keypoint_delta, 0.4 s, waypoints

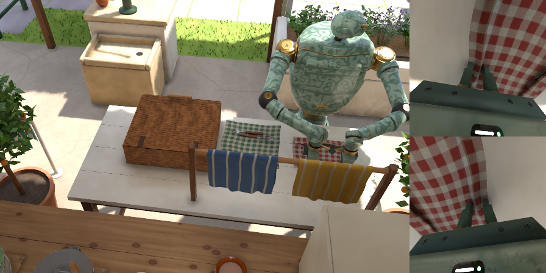R 513 1461 1178, 1 100 0, -14 0 -99, 24. L 669 1461 1154, -1 100 0, 14 0 99, 22. Base. Camera 1474, 0 73 68, 100 0 0

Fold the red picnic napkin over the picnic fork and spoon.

R500504500499499495501499507 L500503500500500496501500505 B500500500
